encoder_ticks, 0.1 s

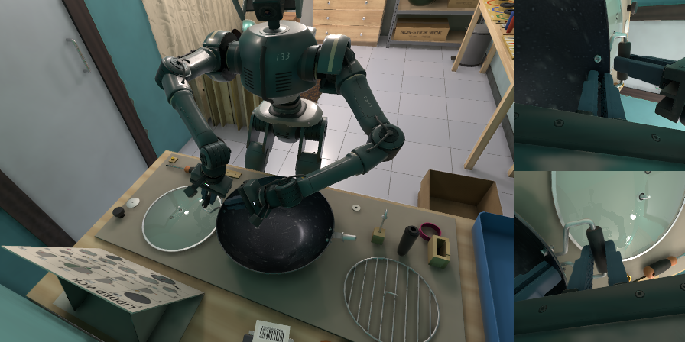R joints 105 -3 -125 63 -69 84 -123, 526 -50 110, -1 -34 -94, 1 -94 34, 17. L joints 66 39 -82 86 -51 39 5, 517 19 96, 10 -88 -46, -23 -47 86, 6. Torso joints 349. Base. Camera 951 367 748, -63 -35 -69, -39 91 -10
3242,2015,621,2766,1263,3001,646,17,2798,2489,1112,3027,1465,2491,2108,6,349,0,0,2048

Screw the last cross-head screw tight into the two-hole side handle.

3244,2020,625,2771,1263,2992,641,0,2802,2500,1110,3036,1472,2503,2124,25,349,0,0,2048
